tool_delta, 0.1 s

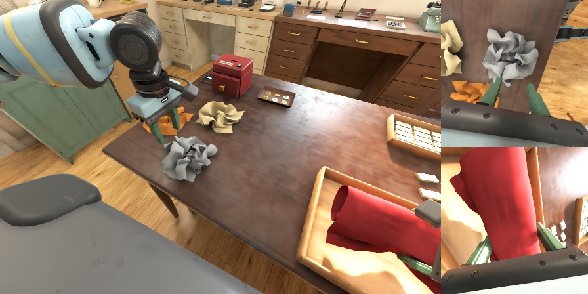R 366 344 69, 23 88 41, 45 -47 76, 81. L -137 306 308, 0 100 0, -54 -1 -84, 50. Base. Head 25 50. Camera 424, 0 77 64, 100 0 0

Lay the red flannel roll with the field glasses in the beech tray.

R500499500500500500479 L500500500
